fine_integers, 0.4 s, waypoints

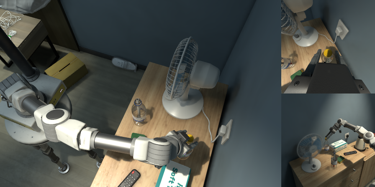R 760 59 222, 31 56 -77, 87 -49 0, 46. Camera 721 -240 1032, -22 44 -87, 93 37 -4
76017,5925,22233,-23016,-13453,-8352,4647

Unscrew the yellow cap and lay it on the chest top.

76070,5966,22380,-24201,-11917,-8784,4647
